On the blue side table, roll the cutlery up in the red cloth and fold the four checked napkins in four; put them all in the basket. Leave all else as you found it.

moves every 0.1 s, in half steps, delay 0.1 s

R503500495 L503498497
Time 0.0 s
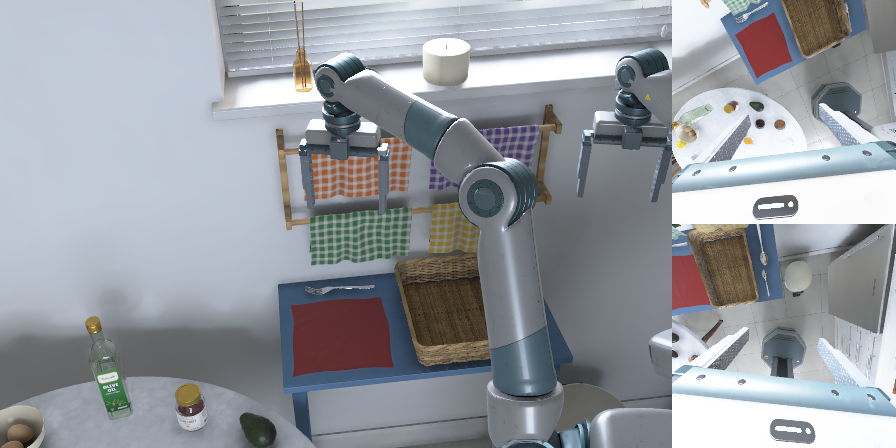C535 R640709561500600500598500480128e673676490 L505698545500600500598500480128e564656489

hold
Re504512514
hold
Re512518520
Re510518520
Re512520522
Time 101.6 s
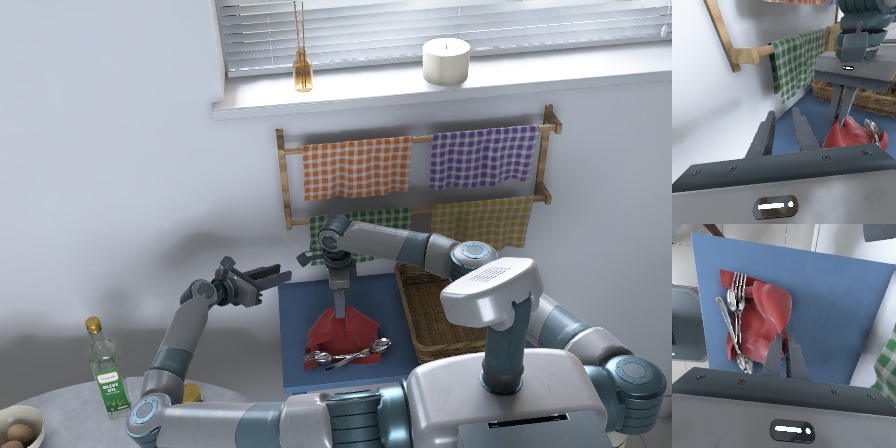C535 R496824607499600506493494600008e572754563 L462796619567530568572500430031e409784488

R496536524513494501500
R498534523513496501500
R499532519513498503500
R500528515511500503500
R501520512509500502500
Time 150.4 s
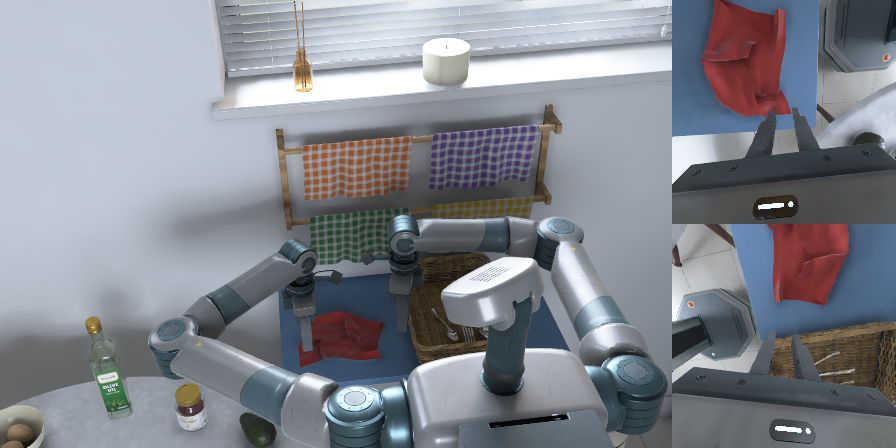C535 R532814584500600500517500599029e617750576 L475823579500600500516500401030e417761516

R436528494501462502500e438516492 L493508496501512502500
R445536494501466502500e446518492 L498502499500508500500
R453540494501472502500 L499500498500504500500e500500500
R465538495501480502500 Le501496502
R478528496502486499500
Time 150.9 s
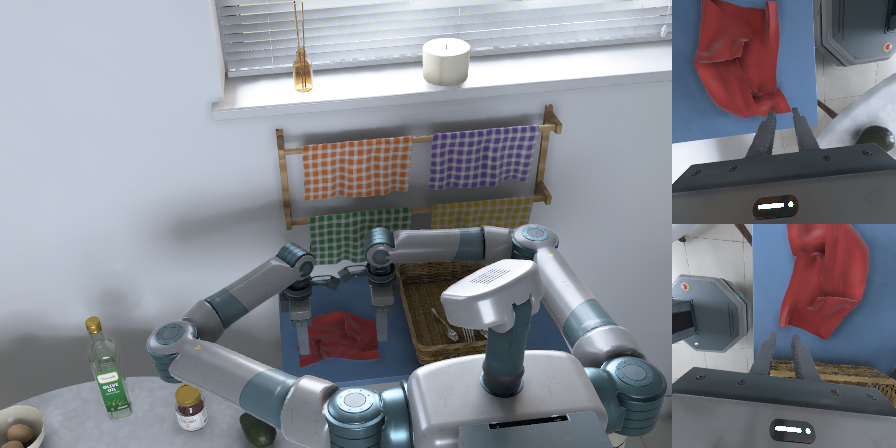C535 R520821583500600500493500600029e605754575 L474824579500600500510500400030e417761516

R489518497
L504496499
hold
hold
hold
hold
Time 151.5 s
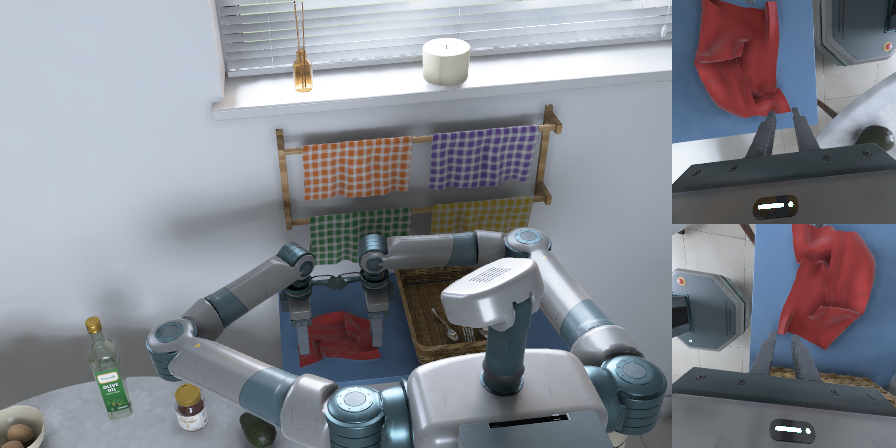C535 R519824583500600500490500600029e603755574 L474824579500600500510500400030e417760516

hold
R504498499 L504498499
R506498498
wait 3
R499504498 L502506499
R498514499 L502514499500500500496
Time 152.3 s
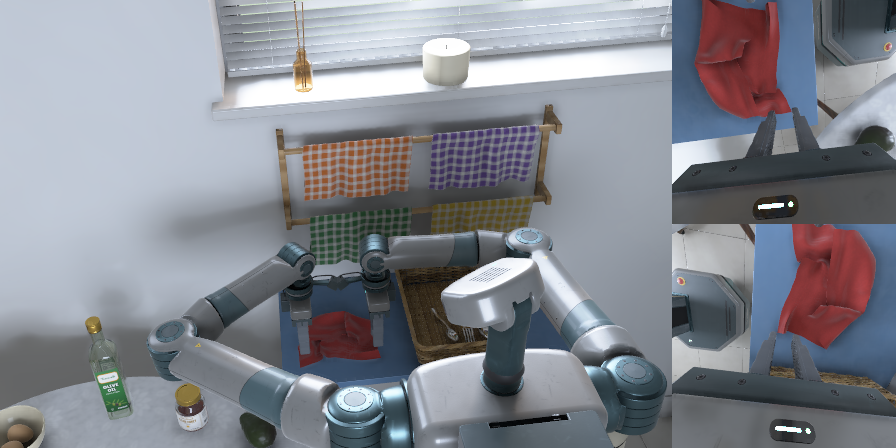C535 R519824583500600500490500600029e604755574 L474824579500600500510500400030e417761516

R496526499 L502526499
R496532499499500502497 L502534499
R494536500 L502538499
R494536500 L502540499
R495532497500500500500 L502532501
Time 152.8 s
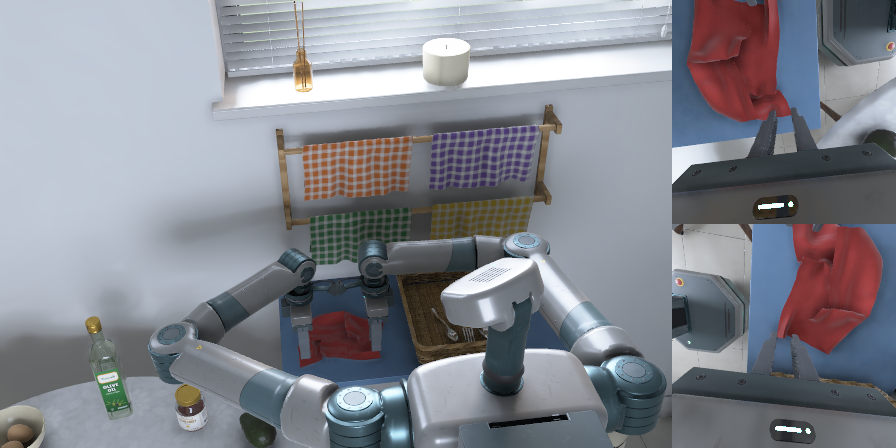C535 R518830583500600500490500600026e603760574 L474830579500600500510500400026e417764516

R498522499 L500522500500500500497
R499512498 L502512499
hold
hold
hold
